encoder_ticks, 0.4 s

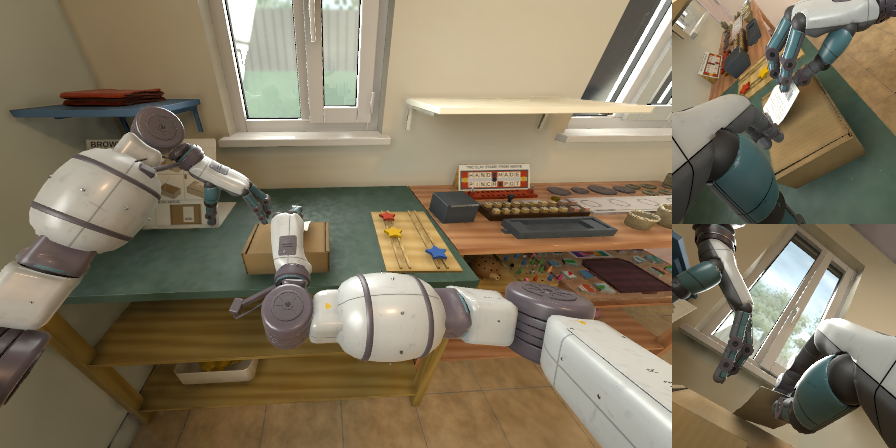R joints 99 25 -86 120 -37 -92 83, 763 78 122, 91 -2 -42, 42 0 91, 0, tips 21 48 153, 30 63 155, 6 67 154. L joints 96 37 -30 89 83 -97 -50, 819 230 121, 15 5 -99, -10 99 3, 116, tips 22 10 153, 30 -126 154, 6 -126 154. Torso joints 275. Base. Head -3 33. Camera 269 -5 444, 84 -4 -54, -5 -100 0
3180,2332,1075,3412,1622,998,2993,0,21,48,153,30,63,155,6,67,154,3137,2471,1702,3056,2996,948,1478,116,22,10,153,30,-126,154,6,-126,154,275,0,0,2048,2013,2418

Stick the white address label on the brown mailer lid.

3162,2335,1056,3406,1597,995,3011,0,23,59,149,30,56,152,6,63,152,3151,2425,1676,3062,2967,961,1520,116,21,10,152,30,-126,154,6,-127,154,275,0,0,2048,2014,2420
